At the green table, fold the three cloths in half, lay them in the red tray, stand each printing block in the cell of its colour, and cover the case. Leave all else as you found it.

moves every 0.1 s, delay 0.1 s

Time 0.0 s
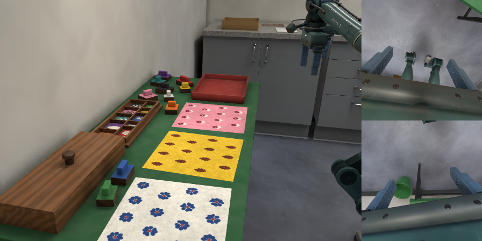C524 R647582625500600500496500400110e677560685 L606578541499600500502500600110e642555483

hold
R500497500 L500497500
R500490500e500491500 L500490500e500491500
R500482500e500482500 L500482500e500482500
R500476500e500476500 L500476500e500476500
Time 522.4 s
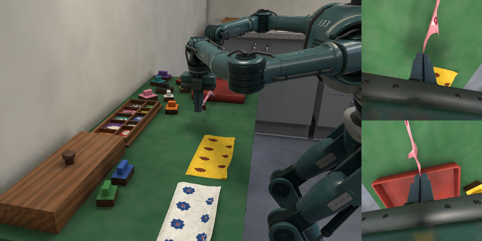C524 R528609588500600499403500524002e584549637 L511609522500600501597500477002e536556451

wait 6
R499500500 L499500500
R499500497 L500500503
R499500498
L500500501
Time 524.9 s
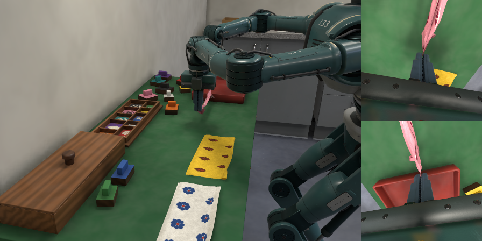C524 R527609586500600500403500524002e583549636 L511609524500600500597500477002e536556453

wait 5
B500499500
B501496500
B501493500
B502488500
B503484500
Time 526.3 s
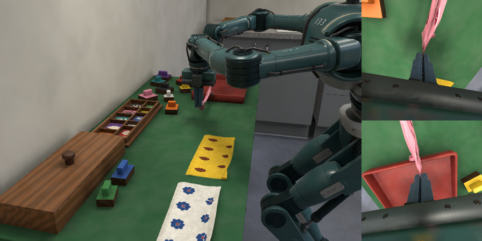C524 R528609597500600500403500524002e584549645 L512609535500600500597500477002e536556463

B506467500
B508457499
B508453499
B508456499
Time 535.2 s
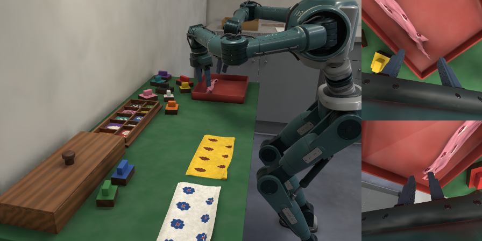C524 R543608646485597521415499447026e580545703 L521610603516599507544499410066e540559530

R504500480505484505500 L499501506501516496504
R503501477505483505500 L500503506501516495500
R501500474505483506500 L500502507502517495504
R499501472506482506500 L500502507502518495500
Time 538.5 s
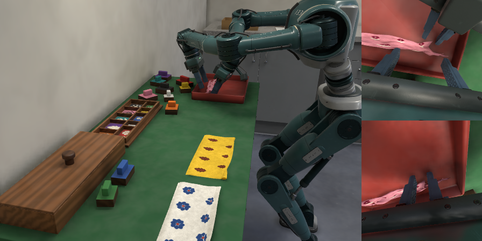C524 R531621606462590519456500410022e566551666 L521613611537593491477500403084e539561551

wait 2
R499501501
R498502501
R497503501500500500503
R497504501500500500503
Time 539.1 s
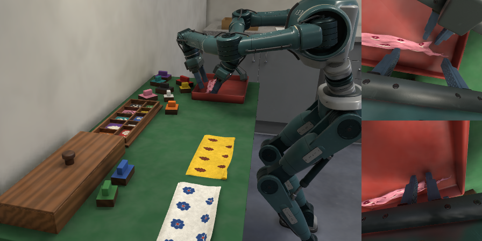C524 R531621606462591519456500410018e566551666 L521613611537593491477500403084e539561551

R498504502500500500496
hold
hold
hold
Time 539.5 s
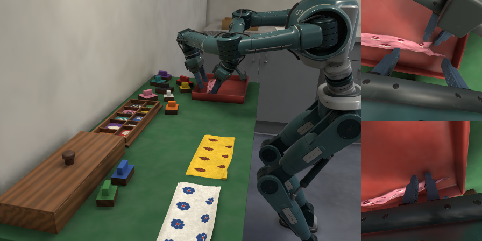C524 R530621606462591519456500410016e566551666 L521613611536593491477500403084e539561551

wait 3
R499504501500500500497
hold
R499503500500500500497
hold
R499503500500500500497
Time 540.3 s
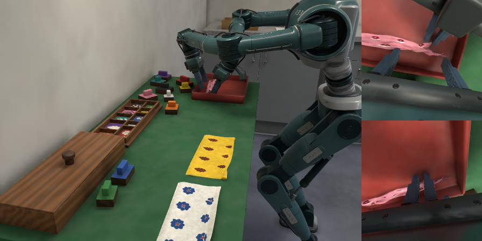C524 R530621606462591519456500410010e566551666 L521613611536593491477500403084e539561551

hold
R500503501500499500505
R500503501500499500503
hold
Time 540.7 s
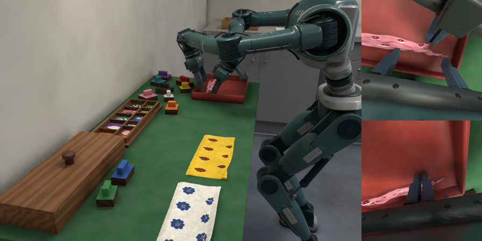C524 R530621606462590519456500410005e566551666 L521613611537593491477500403084e539561551

hold
R500502501500500500497
hold
R500502500500500500505
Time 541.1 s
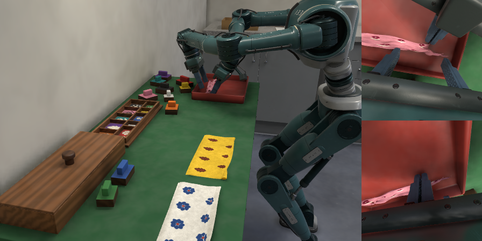C524 R530621606462590519456500410002e566551667 L521613611537593491477500403084e539561551

hold
R500502500500500499495
hold
hold
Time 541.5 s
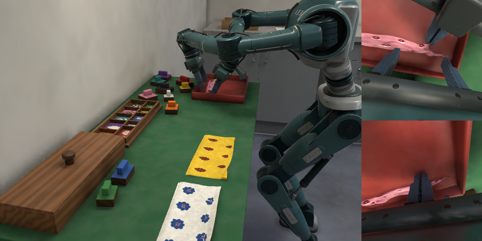C524 R530621606462591519456500410002e566551667 L521613611537593491477500403084e539561551

hold
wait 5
R500501500499500500514
R500501500499500499510
hold
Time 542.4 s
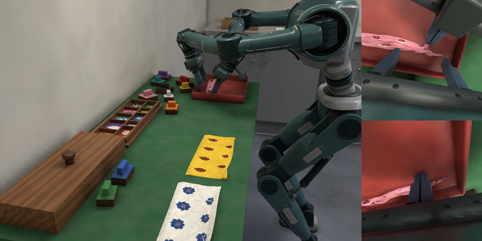C524 R530621606462591519456500410001e566551667 L521613611537593491477500403084e539561551

R500501501
hold
hold
R498501501499500498500
R497501502499500497500
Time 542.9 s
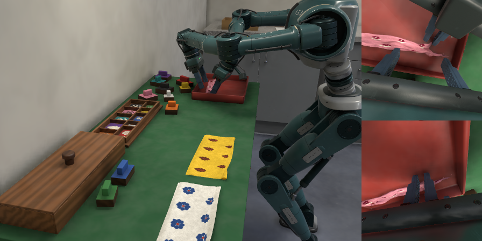C524 R530621606463591518456500410011e566551667 L521613611537593491477500403084e539561551

R497501502499500497500
R497501502499500497500
hold
hold
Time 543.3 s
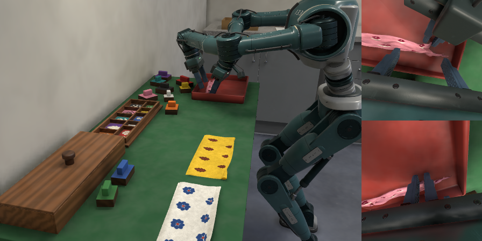C524 R529621607467593517456500410011e566552668 L521613611537593491477500403084e539561551

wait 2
R499501500500500500503
R499501500500500500503
R500501500500500500495
hold
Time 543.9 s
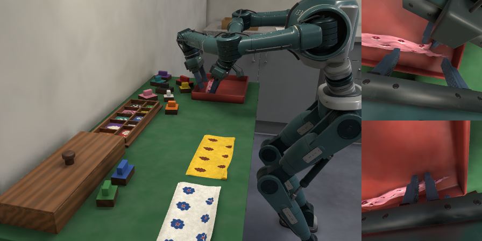C524 R529621607468593516456500410014e566552668 L521613611537593491477500403084e539561551

hold
hold
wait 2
R500501500500500500497
hold
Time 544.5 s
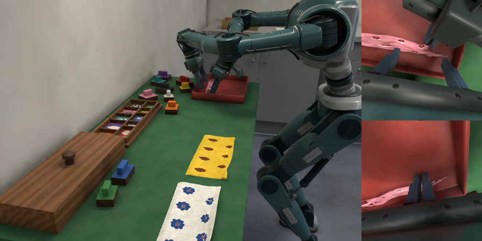C524 R529621607468593516456500410005e566552668 L521614611537593491477500403084e539561551

hold
R500501500500500500505
hold
R500501500500500500495
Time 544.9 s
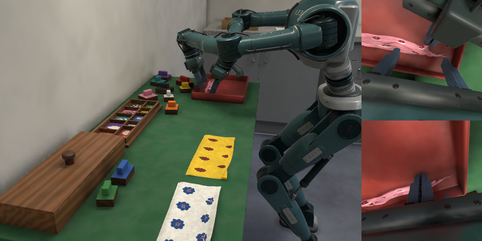C524 R529621607468593516456500410003e566552668 L521614611537593491477500403084e539561551

hold
hold
hold
hold
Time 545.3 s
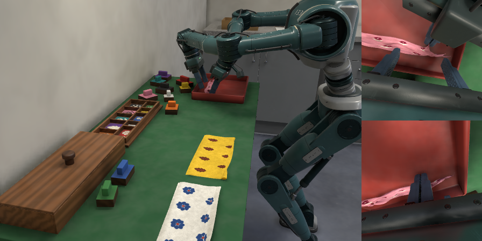C524 R529621607468593516456500410002e566552668 L521614611537593491477500403084e539561551

hold
hold
hold
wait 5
R500501500500498502500
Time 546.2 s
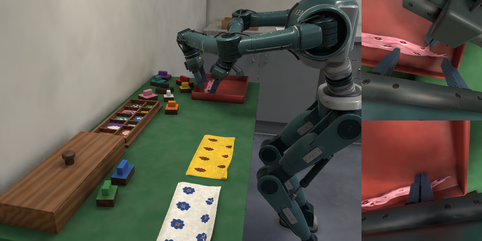C524 R529621607468593516456500410002e566552668 L521614611537593491477500403084e539561551

R501501501501496504500 L500500500500500501500
R502500502503494507500
R503500502504494508500 L500501500501500502503
R502500501503493508500
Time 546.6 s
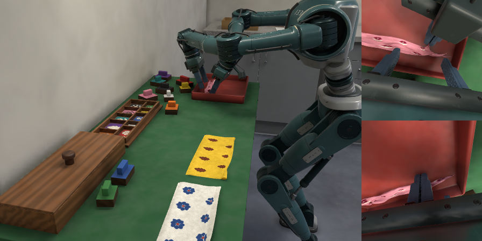C524 R529621607462591516461500408001e566551669 L521613611536593491477500403084e539561551

R502500501503493508500 L501501500501500502495
R502500501503494508500 L502501500501500503500
R503500501503495507500 L502502499501501505500
R503500500502496507500 L504504499502501508500
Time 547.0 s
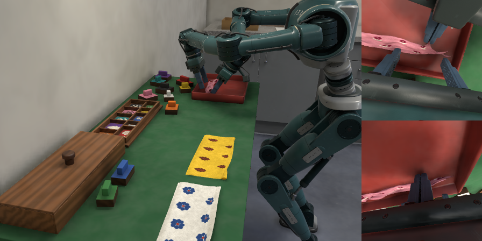C524 R530621608449585516469500405001e566549669 L521614611532594493477500403082e539561549

R502500500502498506500 L506505498503502510500
R502500500502498505500 L506505498502502509500e500497485
R501500500502499504500 L505504498502501507500
R501500500 L503503499
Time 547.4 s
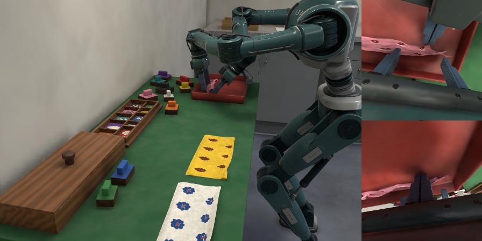C524 R531621608442580516473500404001e566549668 L523615611522597495475500403082e539561543

L502502499500500501500
hold
hold
hold
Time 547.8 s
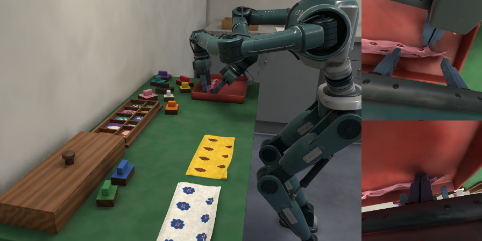C524 R531621608439578517474500404001e566549667 L524617610517598495474500403082e539560541

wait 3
R500500500500498500500 L502500500500498498503
R500500500500497500500 L505501500499496495500
R500500500500497500500 L507502500498494493496
R500500500500496500500 L506504500498493493500
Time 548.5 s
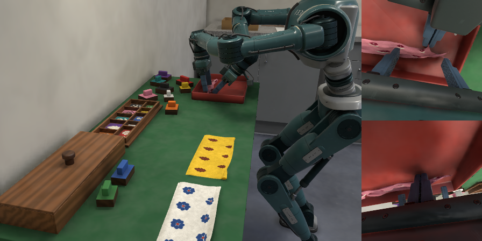C524 R531621608439578516476500403001e566549668 L525617610520598495477500403085e539561542

R500500500500496500500 L504506500499495496500
R500501500500497500500 L501508500500498498500
R500501500500497500500 L500509500
R501501500 L500509500
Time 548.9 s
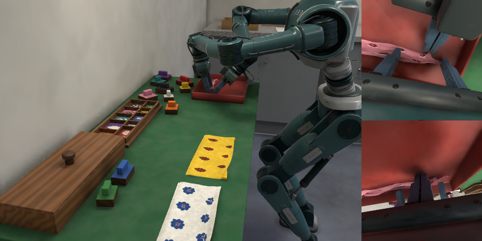C524 R531621608438578513480500402001e566548669 L527619610527596496484500401081e539563543

L500506500
hold
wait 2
L500503500
L500506500500500501500
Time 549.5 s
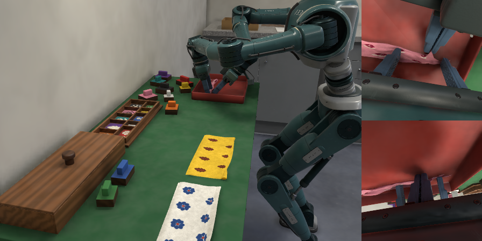C524 R531621608438578511482500402001e567548670 L527622610527596496484500401081e540564543

L500508500
L500511500
L500515500
L500517500500500501500
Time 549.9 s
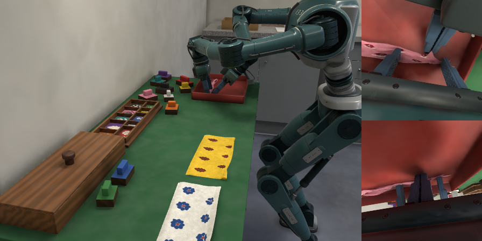C524 R532621608438577512482500402001e567548670 L527622610526596496484500401081e540564543

L500518500
hold
hold
hold
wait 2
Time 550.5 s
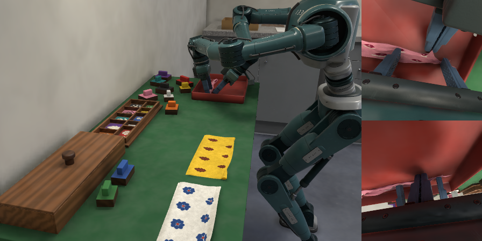C524 R532621608438577512482500402001e567548670 L527622610525597496483501401081e540565543

hold
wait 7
R500501500 L501518499500499502500
R502501499 L501518499500499504500
R503501498 L501518499500500505500
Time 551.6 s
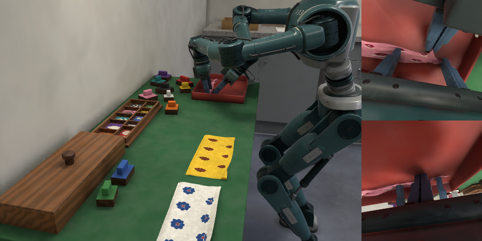C524 R532621608438578512482500402001e567548670 L527622611524597496483500401081e540564543

R503501498 L501518498501499505500
R504501499 L501518498501499505500
R504500499 L502518498500499504500
R503500498500501500500 L502518498501500504500
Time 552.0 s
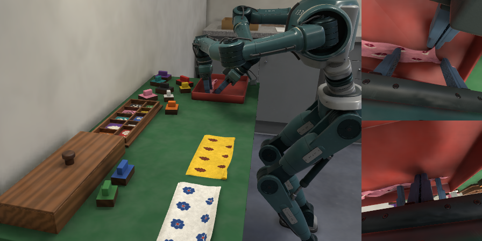C524 R534621607438578511482500402001e566548669 L527622611514599498483500401081e540564540

R503501498 L502519498501500505500
R504501498 L502519498501499505500
R503501499 L502519498501499503500
L502518498501500501500
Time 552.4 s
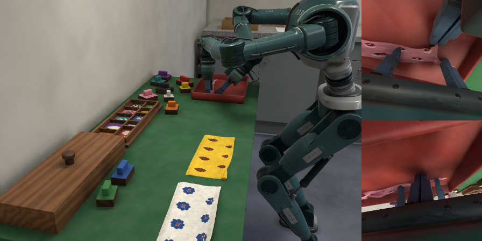C524 R536620606438577512481500402001e566548668 L527622611505600499484500401081e540564538

R500501500
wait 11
L501518498
hold
hold
hold
hold
hold
hold
hold
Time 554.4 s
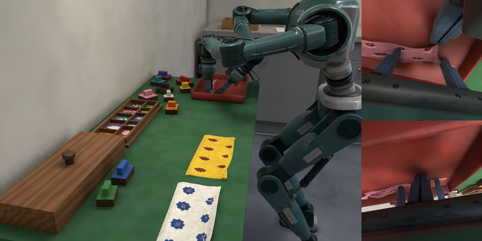C524 R536620606438577512481500402001e566548668 L527622611504600499484500401081e540564538

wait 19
R502501498499502497500
R505501496499504495500 L501518498500500499500
R506501495499504494500
R506501495498504494500 L501519498501500500500
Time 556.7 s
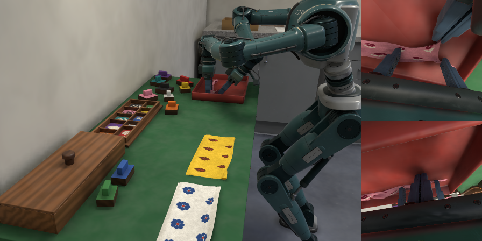C524 R537621605441579513478500402001e566549667 L527622611504600499484500401081e540563538

R507501496498504494500
R507501495498504494500
R507501495498504494500 L501519498500500499500
R507501495498504494500 L501519498500500500500
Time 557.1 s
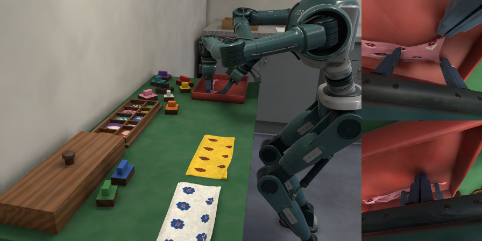C524 R540621603449585515472500404001e566550666 L527622611502600499484500401081e540563538

R507500494499504494500
R507500494499504494500 L501519498500500500500
R506501496
R504501497499501498500
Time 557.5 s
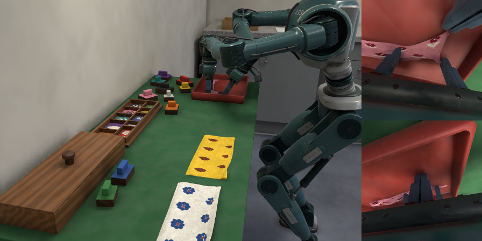C524 R542621602456588517466501406001e566551665 L527622611501600499484500401081e540563537

hold
hold
R502500498499499499500
hold
hold
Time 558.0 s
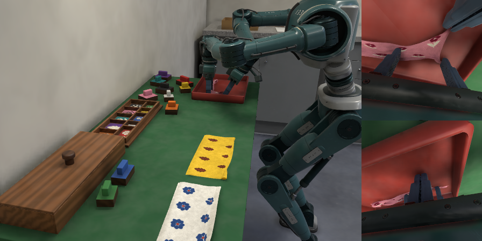C524 R543621602457589516465500406001e566551665 L527622611501600500484500401081e540563537

hold
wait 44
R504501496499502497500
R506501494498504495500
R507501493497505494500
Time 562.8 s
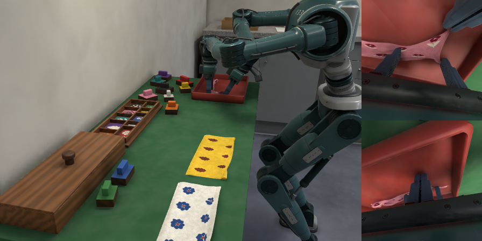C524 R543621602458589516464500407001e566551665 L527622611501600499484500401081e540563537

R508501493497505494500
R509500492497505494500
R510500491497506494500
R510501491497506494500
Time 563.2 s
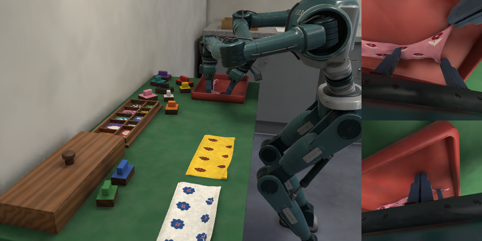C524 R545621600465592517456500410001e566553664 L527622611501600499484500401081e540563537

R510501491496505494500
R508500492497502495500
hold
hold
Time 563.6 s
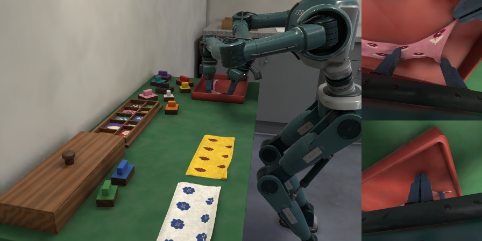C524 R547621599471594517449500414001e566554663 L527622611502600499484500401081e540563537

hold
hold
R507501493498501497500
R508501491497502496500
R510501490496503495500
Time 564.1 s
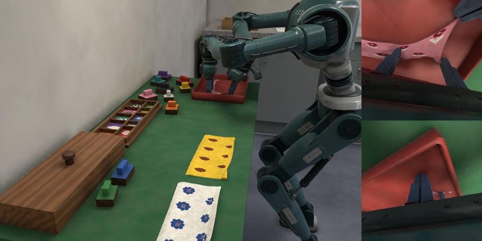C524 R547621598473595517448500415001e566554662 L527622611502600499484500401081e540563537

R511501490496503495500
R511501489496502494500
R511500489496502494500
R512500488496502494500
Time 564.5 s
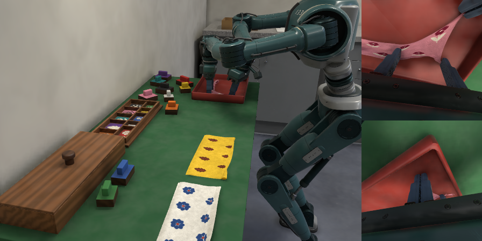C524 R549621597478596515444500417001e566556662 L527622611502600499484500401080e540563537

R512501488496502495500
R510501490497501496500
R509500492
hold
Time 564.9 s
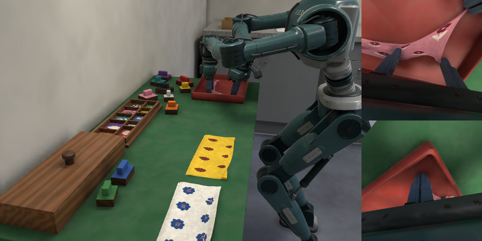C524 R550621595481597515440500420001e566557661 L528622610502600499483500401080e540564537

hold
hold
hold
hold
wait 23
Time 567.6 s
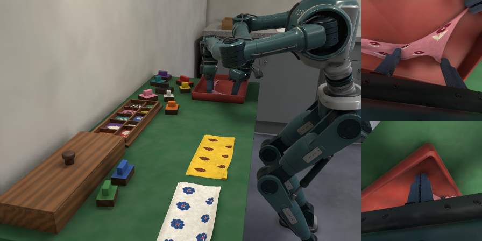C524 R551621595481597514441500420001e566557661 L528622610502600499483500401080e540564537

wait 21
R507501493497499497500
R509501491497499496500 L495520500
R510501491497499496500
R511501490497499496500 L494521500
R511501490497499496500
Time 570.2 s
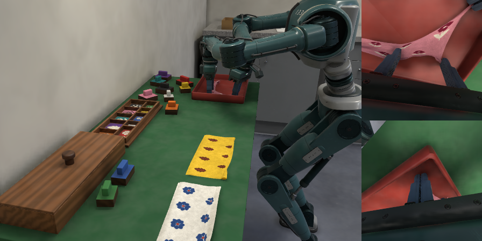C524 R552621594482597513440500420001e566557661 L528622610502600499483500401080e540564537

R511501490497499496500 L494521501501499501500
R510501492497499496500 Le501505500
hold
L494522500
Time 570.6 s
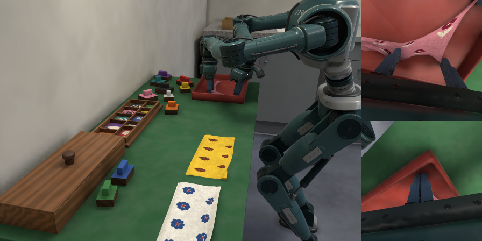C524 R553621593483598512440500420001e566557660 L528622610503600499483500401080e540563537

hold
hold
R503501496
R500501498
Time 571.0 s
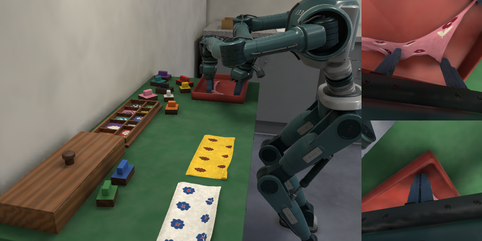C524 R553621593483598512440500420001e566558661 L528622610503600499483500401080e540563537

R498501500
R497501501
R498502501
hold
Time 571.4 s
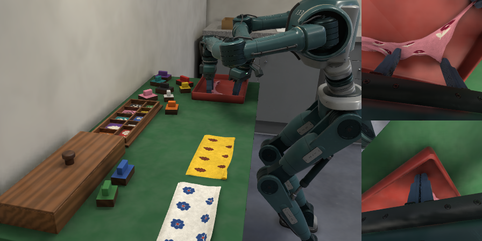C524 R552621594485598511441500419001e566558662 L528622611502600499483500401081e540563538

hold
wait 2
R497501500
R495501502
R494501503
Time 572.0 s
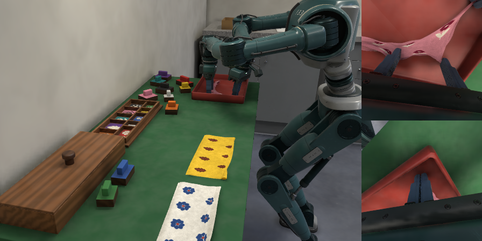C524 R552621594485598511441500419001e566558662 L527622611502600499483500401081e540563538

R494502504
R495502503
hold
hold
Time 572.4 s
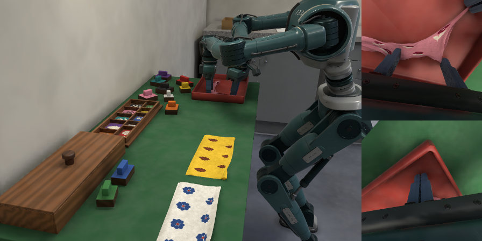C524 R550621596485598510441500419001e566557664 L527622611502600499483500401081e540563538

hold
hold
R497502500
R496503500
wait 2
